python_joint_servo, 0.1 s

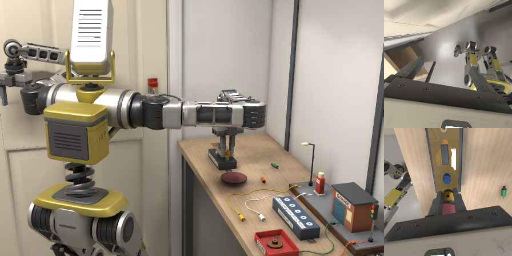R joints 90 76 -96 109 -92 84 -10, 391 -365 72, 0 0 -100, 68 -73 0, 24. L joints 100 -15 59 139 -123 -104 -131, 169 385 245, 0 0 -100, 0 -100 0, 110. Torso joints 360. Base. Camera -1456 -842 846, 89 30 -34, 32 -95 1
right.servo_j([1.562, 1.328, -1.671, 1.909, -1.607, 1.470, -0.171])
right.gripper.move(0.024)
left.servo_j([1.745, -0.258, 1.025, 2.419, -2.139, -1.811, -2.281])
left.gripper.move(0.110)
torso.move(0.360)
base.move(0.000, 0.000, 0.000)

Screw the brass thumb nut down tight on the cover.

right.servo_j([1.541, 1.337, -1.646, 1.914, -1.610, 1.475, 0.313])
right.gripper.move(0.000)
left.servo_j([1.746, -0.258, 1.023, 2.420, -2.141, -1.810, -2.282])
